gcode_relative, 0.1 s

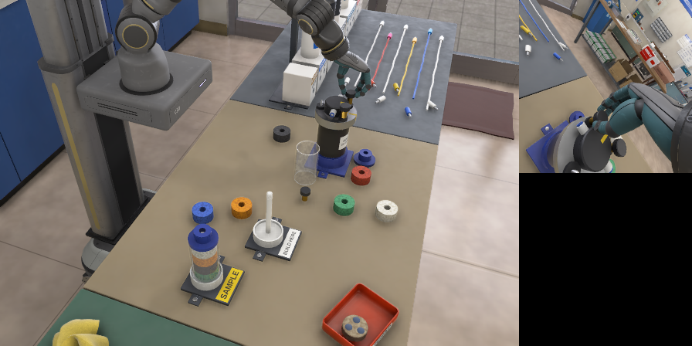R 627 40 203, -1 0 -100, 96 26 -1, 17, tips 12 23 104, 18 52 106, 4 54 105. Base. Camera 783 -994 830, -27 70 -66, 93 37 1

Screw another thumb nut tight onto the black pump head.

G91 G1 X0.2 Y-0.2 Z0.4 A0.0 B-0.1 C-10.9 S2.1
M100 (index) 0.0 -1.4 -0.3
